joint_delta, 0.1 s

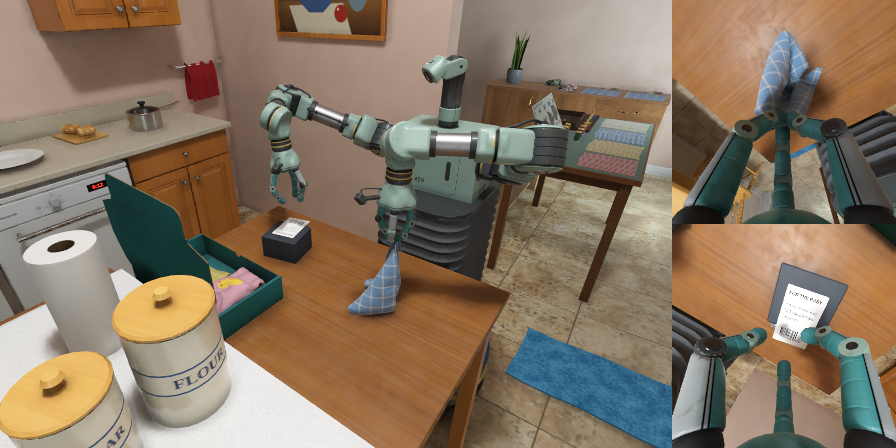R joints 134 60 -123 109 -92 99 -78, 428 -311 183, 0 18 -98, 0 -98 -18, 45, tips 0 -31 147, 26 16 147, -26 15 147. L joints 119 23 -102 95 -100 105 -61, 490 80 204, 5 0 -100, -11 -99 -1, 0, tips 0 9 145, 5 2 146, -7 -6 146. Torso joints 254. Base. Camera 1216 465 710, -69 -53 -50, -60 80 -1

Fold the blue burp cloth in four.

R500500500500500500500501t500500500i501500500m500500500 L478540471550479485492539t500473481i465515466m535522466 B500500500
